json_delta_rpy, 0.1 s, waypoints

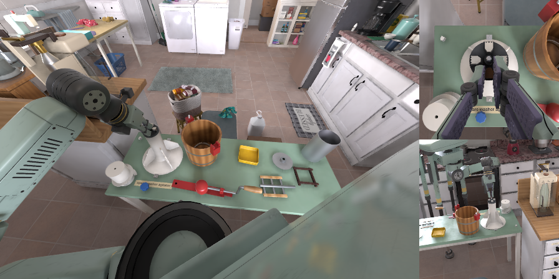R 638 21 849, 39 -24 -89, -53 -85 0, 11. Base. Camera 224 -34 1219, 56 -28 -78, -45 -90 0

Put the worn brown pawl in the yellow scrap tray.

{"arm": {"position": {"x": 1.0, "y": -16.8, "z": 36.5}, "rotation": {"roll": 0.0, "pitch": -0.1, "yaw": -0.5}, "grip": 0.06}, "base": {"forward": -0.1, "left": -0.3, "turn_left": 0.0}}
